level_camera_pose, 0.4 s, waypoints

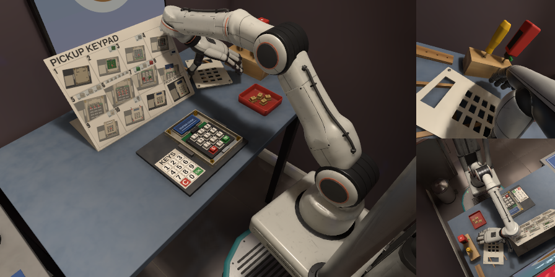R 25 654 984, 3 100 8, 96 -5 28, 136, tips 21 -32 165, 30 164 166, 6 166 168, -18 166 162, -40 162 135. Base. Camera 1542, 1 73 69, 100 -1 0
R506663496503600508596495528136t500500500i500500500m500500500r500500500l500500500 B500500500

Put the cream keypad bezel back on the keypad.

R506666496503600508596495528136i500501501m500499501
